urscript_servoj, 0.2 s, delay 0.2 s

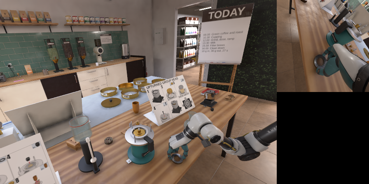R joints 28 19 113 11 -96 15, 536 -328 814, 0 0 -100, 98 -20 0, 34, tips 15 12 124, 15 79 125, 6 44 70, -10 40 63, -21 40 56. Torso joints 221. Base. Camera 773 120 1380, -14 -92 -37, -98 18 -7
servoj([0.4956, 0.3270, 1.9789, 0.1902, -1.6757, 0.2705])
rq_move(164)
set_thumb([0.015, 0.012, 0.124])
set_index([0.015, 0.079, 0.125])
set_middle([0.006, 0.044, 0.070])
set_ring([-0.010, 0.040, 0.063])
set_little([-0.021, 0.040, 0.056])
set_torso([0.221])
set_base([0.000, 0.000, 0.0000])

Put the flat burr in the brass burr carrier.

servoj([0.5081, 0.3234, 1.9812, 0.1892, -1.6930, 0.2682])
rq_move(205)
set_thumb([0.016, 0.024, 0.123])
set_index([0.016, 0.068, 0.124])
set_middle([0.006, 0.044, 0.066])
set_ring([-0.010, 0.040, 0.058])
set_little([-0.021, 0.040, 0.053])
set_base([0.000, 0.000, -0.0001])
